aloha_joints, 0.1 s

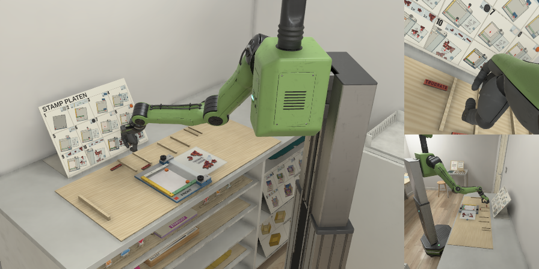R joints 19 29 64 -65 52, 525 -485 80, -5 3 -100, 53 -85 -5, 8, tips 17 30 106, 18 64 108, 6 43 74, -10 41 66. Torso joints 853. Base. Camera 362 1159 1067, -7 -87 -49, -100 7 2
[0.338, 0.509, 1.111, -1.127, 0.913, 0.08, 0.017, 0.030, 0.106, 0.018, 0.064, 0.108, 0.006, 0.043, 0.074, -0.010, 0.041, 0.066, 0.853, 0.000, 0.000, 0.000]

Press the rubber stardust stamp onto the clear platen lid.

[0.404, 0.495, 1.044, -1.024, 0.744, 0.09, 0.017, 0.030, 0.107, 0.018, 0.064, 0.108, 0.006, 0.043, 0.075, -0.010, 0.041, 0.066, 0.853, 0.000, 0.000, 0.000]
